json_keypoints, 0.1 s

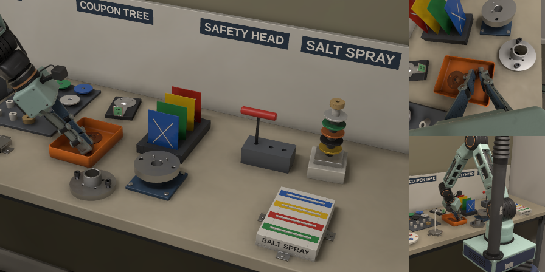R 505 -96 35, 23 -53 -82, -92 -40 0, 14. Base. Camera -500 -766 775, 80 30 -52, 37 -93 3
{"arm": {"points": [477.2, -33.2, 133.4, 520.4, -89.6, 35.2, 489.3, -103.2, 35.3]}, "base": [0.0, 0.0, 0.000]}

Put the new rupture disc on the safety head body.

{"arm": {"points": [477.2, -33.2, 136.9, 520.4, -89.6, 38.7, 489.3, -103.2, 38.8]}, "base": [-0.1, 0.1, 0.000]}
